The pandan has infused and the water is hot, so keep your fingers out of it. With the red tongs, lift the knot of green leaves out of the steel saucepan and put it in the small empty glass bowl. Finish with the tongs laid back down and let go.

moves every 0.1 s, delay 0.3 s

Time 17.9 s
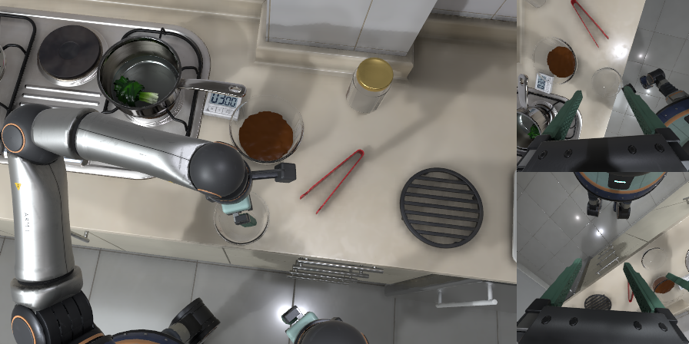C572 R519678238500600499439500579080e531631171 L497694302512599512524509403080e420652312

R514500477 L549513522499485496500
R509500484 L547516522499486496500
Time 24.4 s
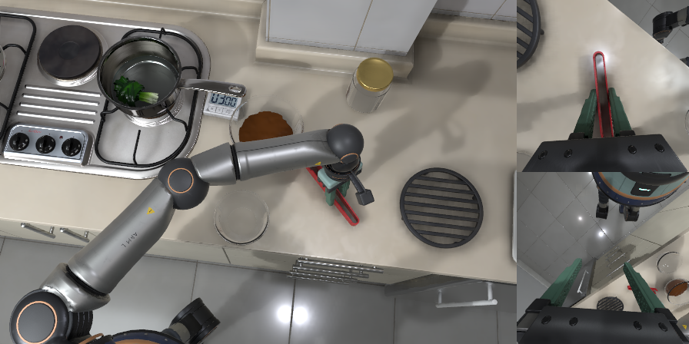C572 R528677222500600499439500579080e537634154 L542745312508598484414498449022e468684303

L499500498499507499500
L500500499499504499528
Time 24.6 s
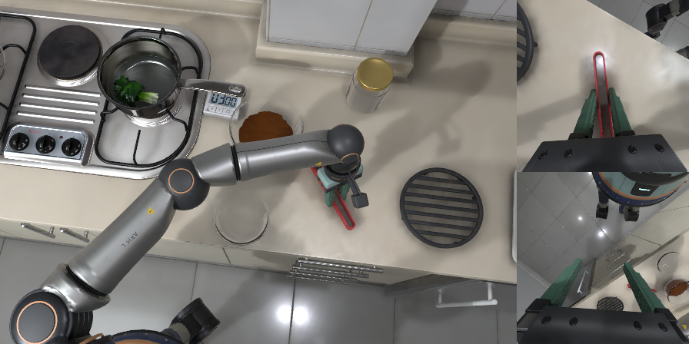C572 R528677222500600499439500579080e537634154 L541745311507598483409499459022e468684303

hold
hold
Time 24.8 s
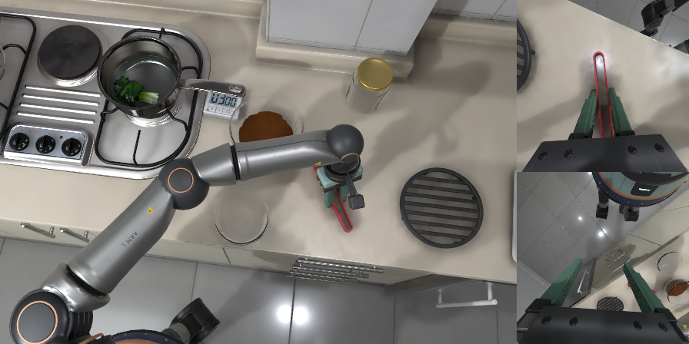C572 R528677222500600499439500579080e537634154 L541745310507598481406500466022e468685303

hold
hold
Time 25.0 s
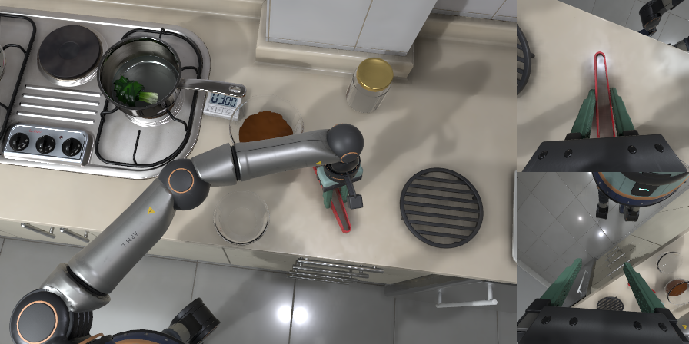C572 R528677222500600499439500579080e537634154 L541745310507598480405501468032e468685303

hold
hold
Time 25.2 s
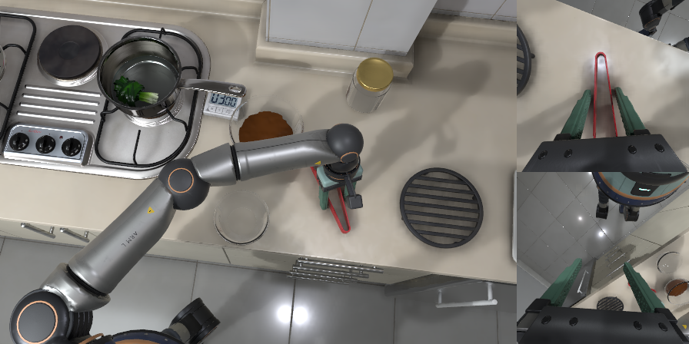C572 R528677222500600499439500579080e537634154 L541745310507598480405501468049e468685303

hold
L500488500501500501500
L500478499503500501500
L501477496509500503500
